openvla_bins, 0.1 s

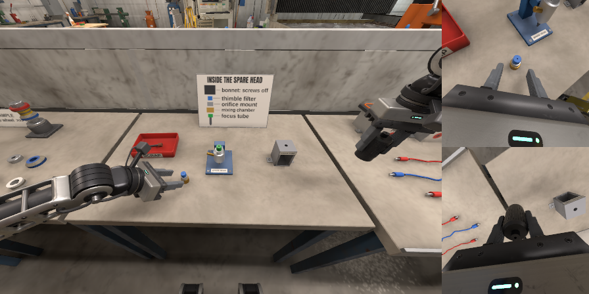R 397 0 386, 0 71 71, -97 -17 18, 41. L -149 101 470, 50 15 86, 71 50 -50, 50. Base. Head 0 45. Camera 454, 0 -71 -71

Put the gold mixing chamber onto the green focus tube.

128 128 128 128 128 128 72 131 129 133 128 128 128 115 128 128 128 128 128
